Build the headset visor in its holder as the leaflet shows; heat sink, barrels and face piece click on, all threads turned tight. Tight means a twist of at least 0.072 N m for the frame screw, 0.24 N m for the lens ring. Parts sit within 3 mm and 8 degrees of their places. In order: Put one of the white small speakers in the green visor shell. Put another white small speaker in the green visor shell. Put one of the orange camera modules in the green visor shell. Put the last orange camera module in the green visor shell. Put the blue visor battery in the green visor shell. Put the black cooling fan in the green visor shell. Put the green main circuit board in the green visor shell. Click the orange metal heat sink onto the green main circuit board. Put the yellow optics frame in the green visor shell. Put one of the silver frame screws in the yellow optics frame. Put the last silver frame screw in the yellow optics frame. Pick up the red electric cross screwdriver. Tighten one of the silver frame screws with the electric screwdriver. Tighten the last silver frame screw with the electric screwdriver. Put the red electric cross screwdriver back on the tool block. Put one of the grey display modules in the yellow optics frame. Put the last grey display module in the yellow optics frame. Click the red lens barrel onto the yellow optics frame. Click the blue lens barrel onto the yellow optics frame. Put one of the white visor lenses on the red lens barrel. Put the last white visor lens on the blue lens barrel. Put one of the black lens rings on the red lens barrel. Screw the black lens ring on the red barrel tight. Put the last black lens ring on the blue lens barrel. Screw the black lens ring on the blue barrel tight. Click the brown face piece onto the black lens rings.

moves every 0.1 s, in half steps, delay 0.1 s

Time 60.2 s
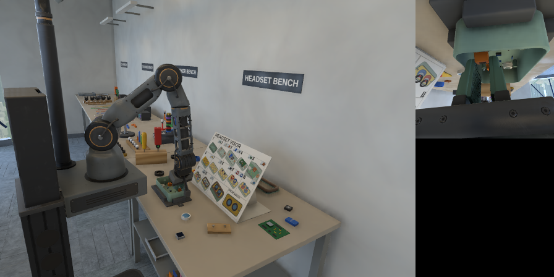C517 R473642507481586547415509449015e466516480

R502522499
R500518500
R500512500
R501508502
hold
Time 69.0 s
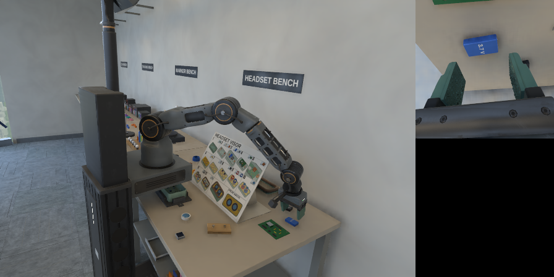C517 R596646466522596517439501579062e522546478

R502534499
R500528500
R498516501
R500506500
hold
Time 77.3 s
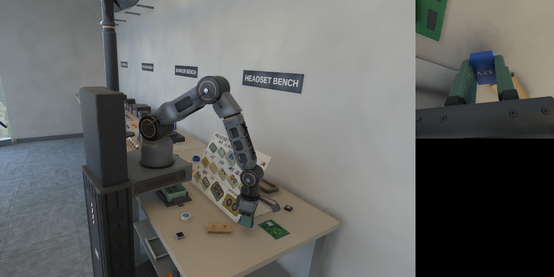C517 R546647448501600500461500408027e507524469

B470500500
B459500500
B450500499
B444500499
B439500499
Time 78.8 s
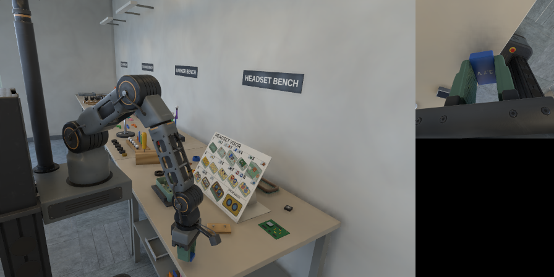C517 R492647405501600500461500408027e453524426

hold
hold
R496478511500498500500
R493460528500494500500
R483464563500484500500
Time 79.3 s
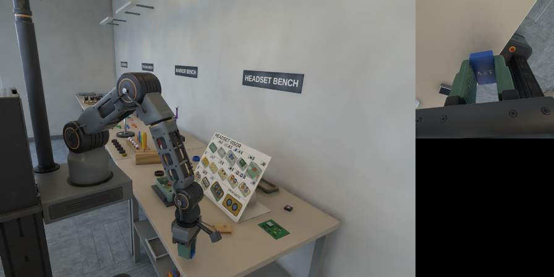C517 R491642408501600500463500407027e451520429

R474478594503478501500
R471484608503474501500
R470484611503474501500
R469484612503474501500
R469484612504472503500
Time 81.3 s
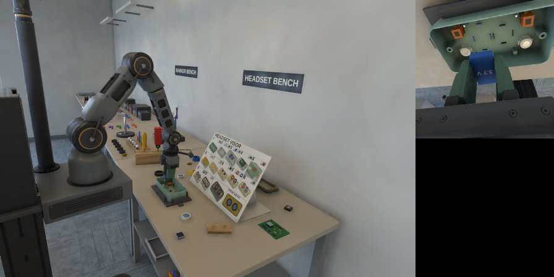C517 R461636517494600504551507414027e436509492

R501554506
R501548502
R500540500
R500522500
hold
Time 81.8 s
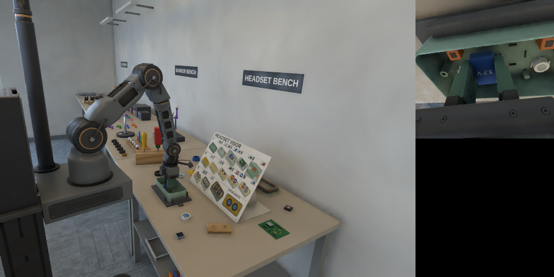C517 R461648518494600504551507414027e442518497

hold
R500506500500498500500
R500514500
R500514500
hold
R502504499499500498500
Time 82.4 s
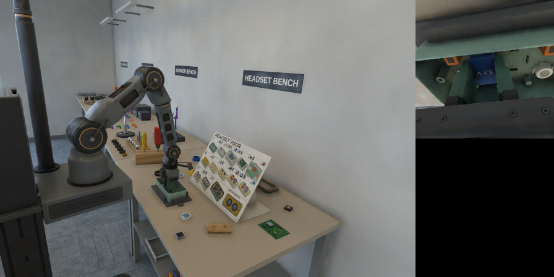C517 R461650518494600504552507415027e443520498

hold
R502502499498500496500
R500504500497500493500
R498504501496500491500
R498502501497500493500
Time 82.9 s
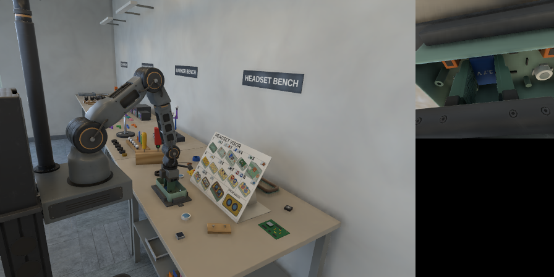C517 R461651518498600502552503414027e442520500

R500502500
hold
hold
R500500500500500500510
R500498500500500500503
hold
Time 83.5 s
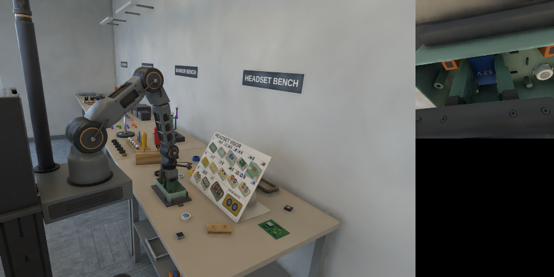C517 R461651518500600501552501414027e442520500

hold
R500500500
hold
hold
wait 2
R500476500
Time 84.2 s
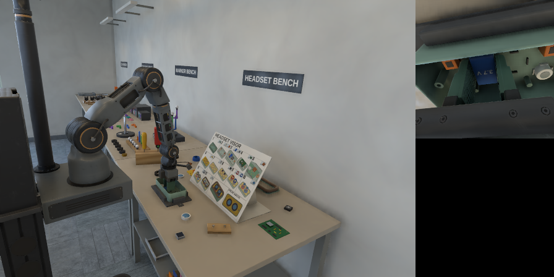C517 R461651518500600501552501414030e442520500

R500450500
R500432500
R500428500
R500436500
R499452498
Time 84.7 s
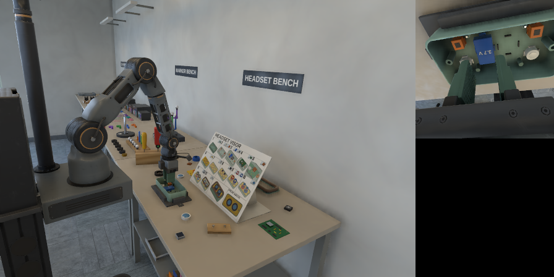C517 R461636518500600501552501415030e433508492

R500476500
R503494501
hold
hold
B500500499
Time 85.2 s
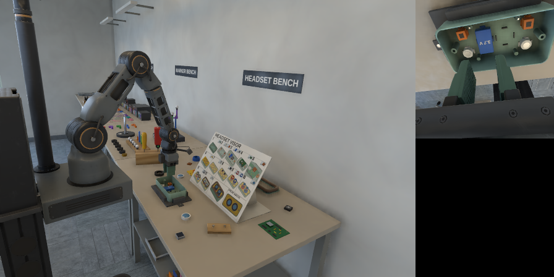C517 R461631518500600501552501415030e432506491

B498500492
B495500479
B492500464
B489501451
R501500497 B486501440
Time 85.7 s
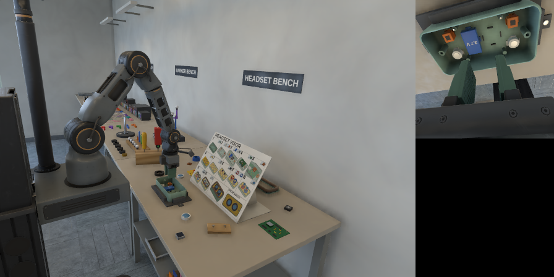C517 R465631508500600501543501410030e433506484

B485501434
B484501430
B483501428
B483501430
B485501435
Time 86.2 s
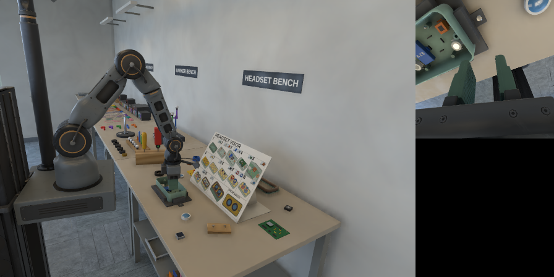C517 R470631480501600501518501402030e433506465

B487501443
B489501454
B492500467
B496500482
R501500502 B501500492
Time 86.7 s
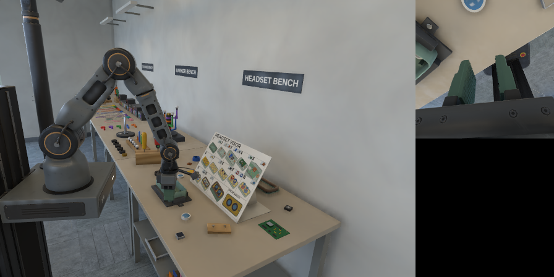C517 R470631463501600501502501400030e431506454

R499500503 B513500491
R501500502 B528500481
B542499470
B550498463
R501500497 B553498461
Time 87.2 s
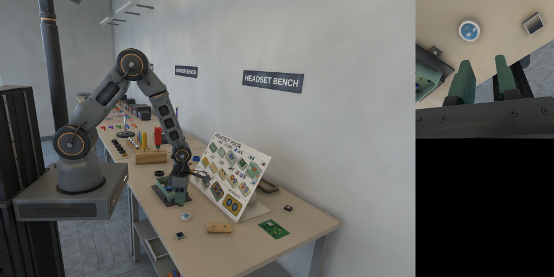C517 R488631457501600501494501400030e448506451

B550498465
B541499473
B527500483
R496498502 B511500494
R495498503 B501500506
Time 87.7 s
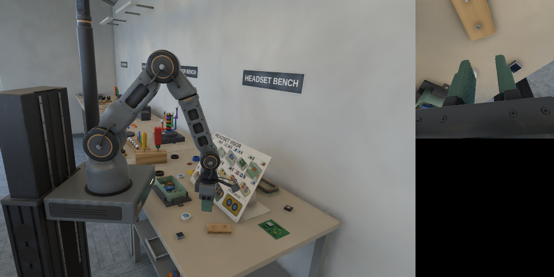C517 R508631448501600501485501401030e467506446

B499500521
B500500536
B500500549
R501500502 B500500559
B500500566
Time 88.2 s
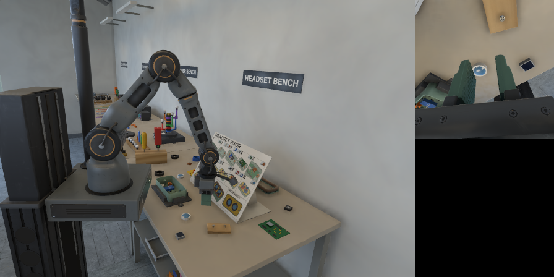C517 R505631463501600501499501400030e466506455

B499500571
R498500501 B499500573
B500500572
B500500568
R502500499 B500500562
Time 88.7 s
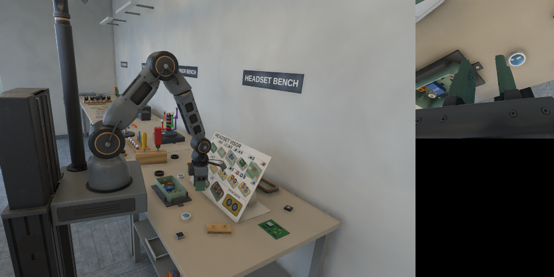C517 R496631490500600501526501403030e461506471

B500500553
B500500542
R502500499 B500500528
B500500514
R501500497
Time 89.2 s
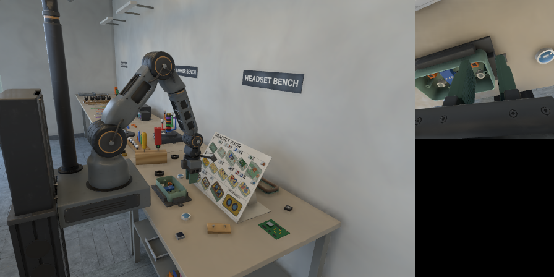C517 R489631502500600501540501408030e456506479

hold
hold
hold
R500474500
R500444500
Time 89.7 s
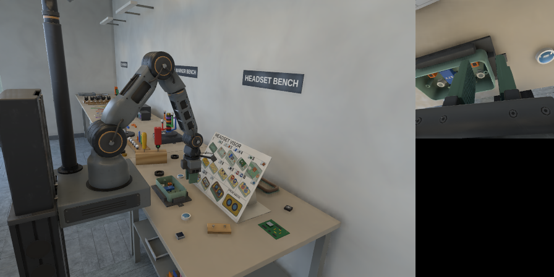C517 R489629502500600501539501408030e455504478

R499418498
R499402498
R500394500
R500394500
R500394500
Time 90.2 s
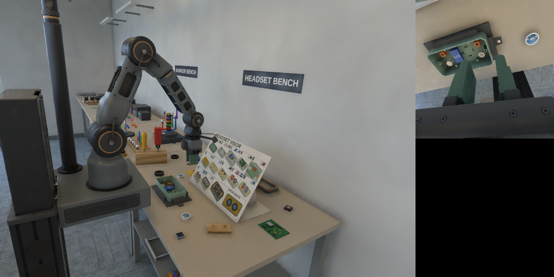C517 R489602502501600501540501408030e438494466

R500400500
R500420500
R501444502
R501472502
R500492500
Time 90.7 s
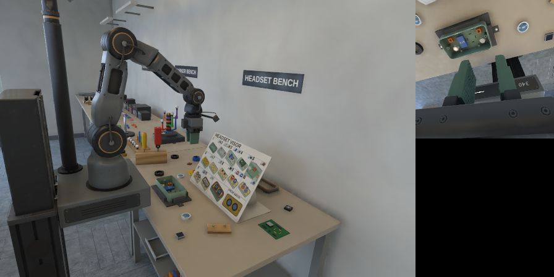C517 R489583502500600501540501408030e428490460

hold
hold
R502500499 B503500501
B512500501
B525500501
R504502503 B538500500
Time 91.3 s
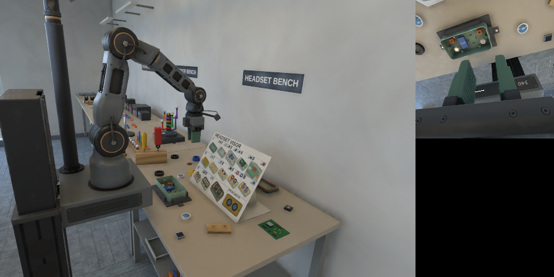C517 R493583505500600501540501408030e433490462

B548500500
B555500500
B560500501
B561500501
B559500501
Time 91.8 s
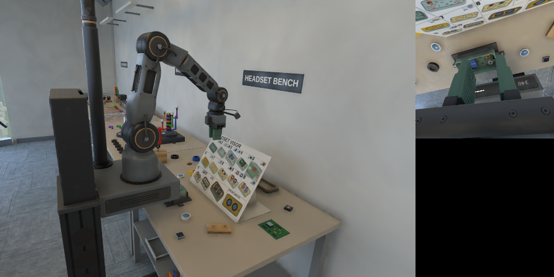C517 R520583521500600501540501408030e459490478

B554500501
B547500501
B537500501
B524500500
B511500500
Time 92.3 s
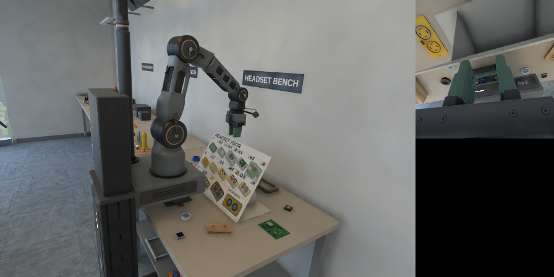C517 R540584533500600501540501408030e479490490

hold
hold
hold
hold
R508480494500504500514
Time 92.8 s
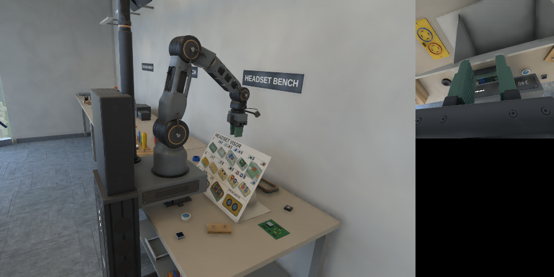C517 R540584533500600501540501408030e479490490

R521466484500512500500
R550486465500528500500
R579520447500542500500
R593536439500548500500
R592540437500550500500
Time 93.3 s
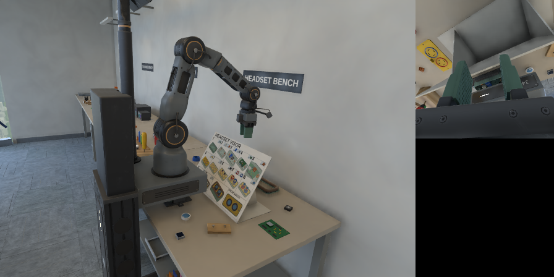C517 R555584522500600502512502401044e487492491

R590548438499550498500
R586556439497548499500
R582564444497544499500
R578572446499542498500
R574578450499540498500
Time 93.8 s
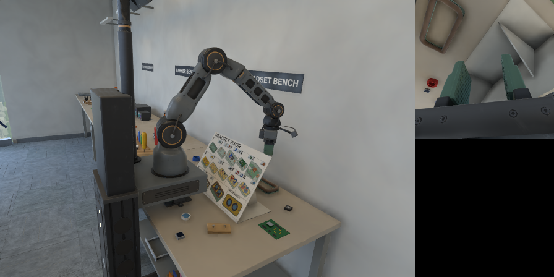C517 R579599506500600501468501405044e510502491

R572584451500540500500
R569584454499538498500
R567586455499536498500
R555586463501530497500
R540584472501522497500
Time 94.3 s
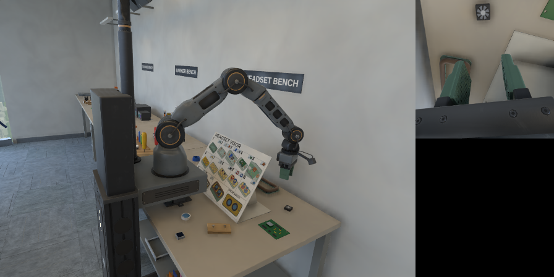C517 R597623493500600501438501421044e530520487

R525578484499514498500
R514572491
R505562497500502500500
R501548502
R499526503
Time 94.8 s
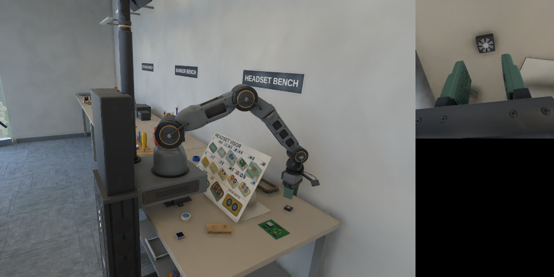C517 R600641491500600500433501426044e538533486

hold
hold
hold
hold
R500518496
R501536493
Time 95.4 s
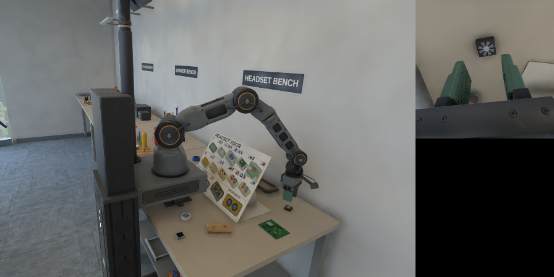C517 R600642491501600500433501426044e539534486

R502544495500498500500
R501540497
R499534498
R499528498
R502516499
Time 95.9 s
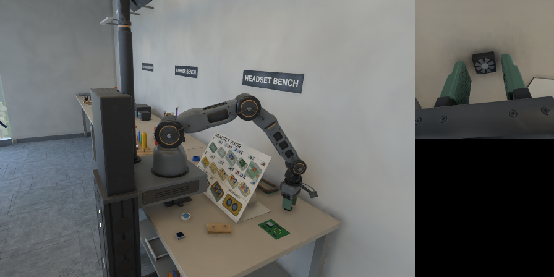C517 R600653490501600500434501425044e542542486

R500506500
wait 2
R500498500500500500482
hold
R500500500
hold
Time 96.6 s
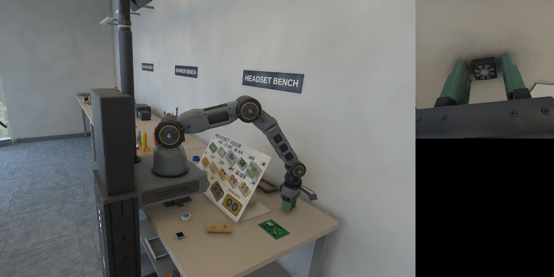C517 R600654490501600500434501425044e542542486

hold
hold
hold
hold
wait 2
R500472500
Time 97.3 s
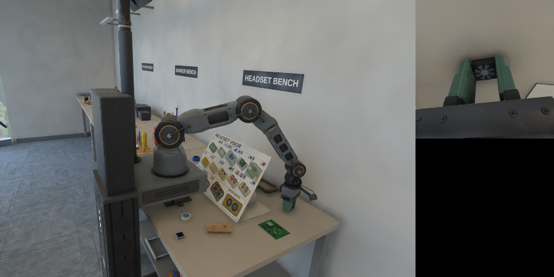C517 R600654490501600500434501425029e542542486

R500442500
R500416500
R500400500
R500392500
R498392501
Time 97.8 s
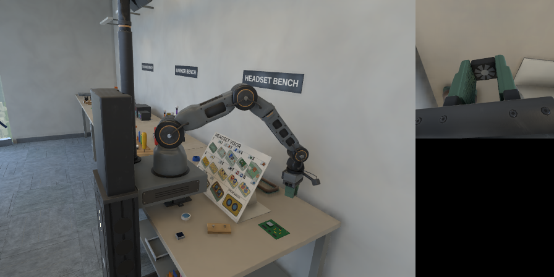C517 R601631490501600500434501425029e535527486

R498394501
R500392500
R500392500
R502392499
R502392499
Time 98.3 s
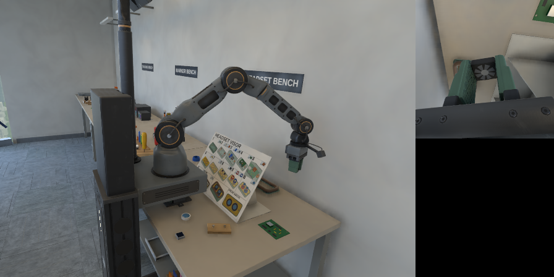C517 R600601490501600501434501425029e524513485

R500400500
R500418500
R500444500
R500472500
R500492500
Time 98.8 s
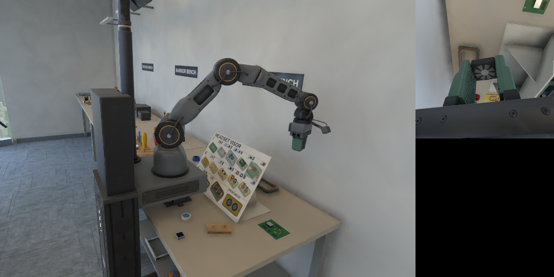C517 R600582490501600501434501425029e519508485

hold
hold
B497500500
B489500500
B478500500
B466500500
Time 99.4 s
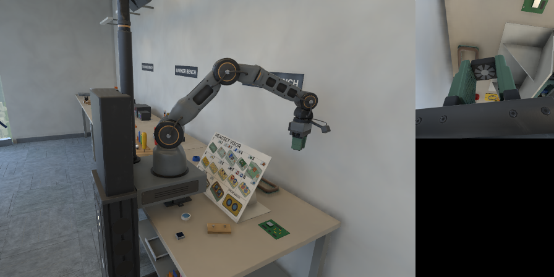C517 R598582488500600500434500425029e514508482

B456500500
B448500500
B441500500
B437500500
B436500500
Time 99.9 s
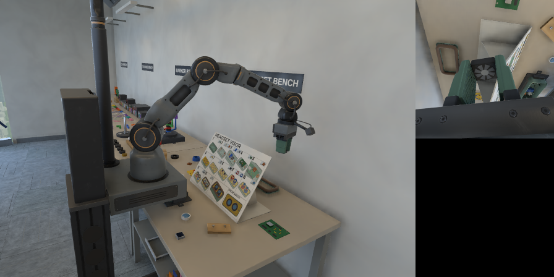C517 R574582474500600500434501425029e489508467

B437500500
B440500500
B445500500
B452500500
B461500500
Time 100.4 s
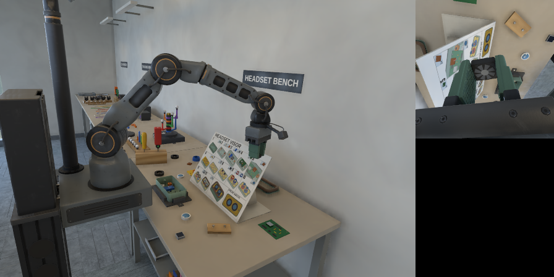C517 R546582457501600501434501425029e462508451

B472500500
B483500500
hold
hold
hold
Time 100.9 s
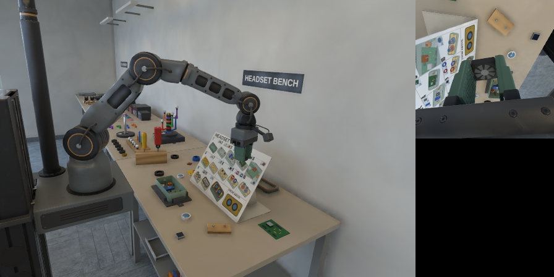C517 R536582452501600501434501425029e455508447

hold
hold
hold
R491488509500502500500
R474482521
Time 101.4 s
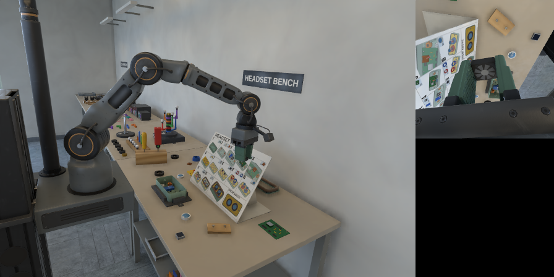C517 R537582452501600501434501425029e455508447

R451506541501506502500
R430538557500510504500
R421554566500510504500
R419554567501510502500
R420554564501510502500
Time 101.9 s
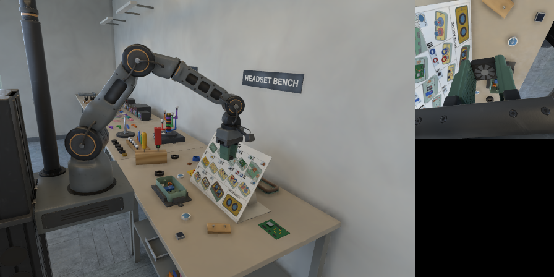C517 R520588466499600500428499430029e444501452

R419556567500510504500
R419556567500510504500
R421554566501510502500
R421554566501510502500
R421554566502510504500
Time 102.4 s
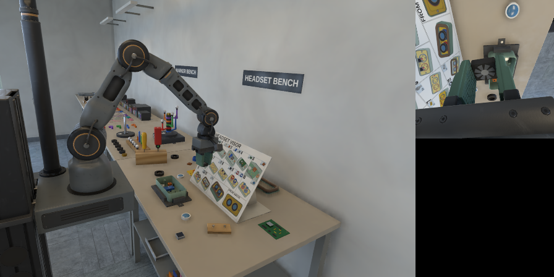C517 R497604484497600500422498438029e439499460

R421554566502508504500
R421554566502508504500
R421556563502510504500
R427558561502510504500
R442562550503508501500
